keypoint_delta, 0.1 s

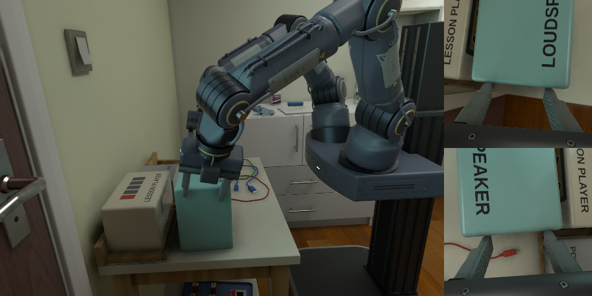R -70 274 761, -18 89 -42, -97 -22 -6, 64. L -51 270 534, -23 89 39, 97 22 6, 64. Base. Camera 1176, -2 31 95, 100 5 0

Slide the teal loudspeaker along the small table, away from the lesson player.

R502501497462487490540505495 L496504502461488507539506511 B500500500
